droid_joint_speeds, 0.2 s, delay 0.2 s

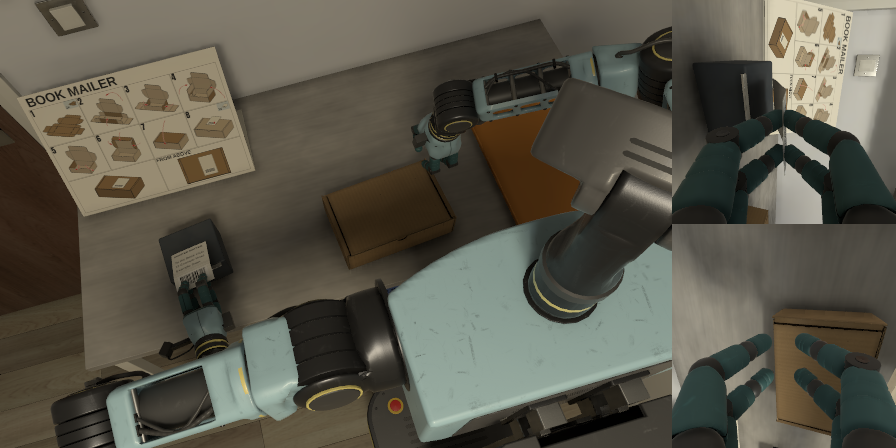R joints 82 26 -105 98 64 -68 -106, 488 -54 1049, 26 2 -97, -96 -9 -26, 19, tips 18 -18 131, 19 18 131, -19 17 131, -19 -18 131. L joints -8 84 -68 104 -75 -68 -23, 364 462 1012, 97 13 -21, 20 3 98, 0, tips 18 4 130, 19 -5 131, -19 -4 130, -19 5 130. Torso joints 912. Base. Camera -66 210 1977, 44 -4 -90, -26 -96 -9

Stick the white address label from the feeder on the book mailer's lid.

[0.00, 0.00, 0.00, 0.00, 0.00, 0.00, 0.00, 0.83, 0.000, 0.000, 0.000, 0.000, 0.000, 0.000, 0.000, 0.000, 0.000, 0.000, 0.000, 0.000, 0.06, 0.02, 0.07, 0.39, 0.20, 0.07, -0.46, 1.00, 0.000, 0.000, 0.000, 0.000, 0.000, 0.000, 0.000, 0.000, 0.000, 0.000, 0.000, 0.000, 0.000, 0.000, 0.000, 0.00]
